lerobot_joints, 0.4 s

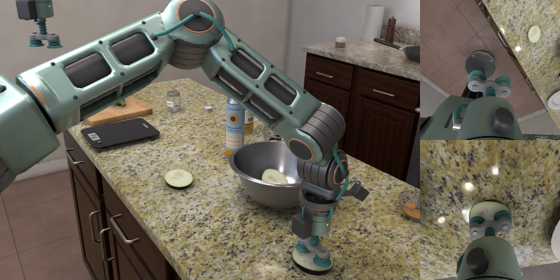R joints 115 26 -55 86 -44 -25 12, 406 -654 17, 0 -1 -100, -61 -79 1, 40. L joints 152 -8 57 82 53 -66 5, 455 -53 363, 0 0 -100, 0 -100 0, 40. Torso joints 726. Camera -265 -697 540, 86 32 -40, 35 -94 0
{"right_j1.pos": 114.6, "right_j2.pos": 26.2, "right_j3.pos": -55.2, "right_j4.pos": 85.5, "right_j5.pos": -44.3, "right_j6.pos": -24.8, "right_j7.pos": 12.2, "right_grip.pos": 100, "left_j1.pos": 152.3, "left_j2.pos": -8.3, "left_j3.pos": 56.8, "left_j4.pos": 82.3, "left_j5.pos": 52.9, "left_j6.pos": -66.5, "left_j7.pos": 4.7, "left_grip.pos": 100, "t1.pos": 726.5}

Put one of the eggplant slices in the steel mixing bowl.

{"right_j1.pos": 113.4, "right_j2.pos": 26.7, "right_j3.pos": -54.2, "right_j4.pos": 85.0, "right_j5.pos": -43.9, "right_j6.pos": -24.1, "right_j7.pos": 12.3, "right_grip.pos": 100, "left_j1.pos": 152.3, "left_j2.pos": -8.4, "left_j3.pos": 56.8, "left_j4.pos": 82.2, "left_j5.pos": 52.9, "left_j6.pos": -66.5, "left_j7.pos": 4.7, "left_grip.pos": 100, "t1.pos": 726.5}
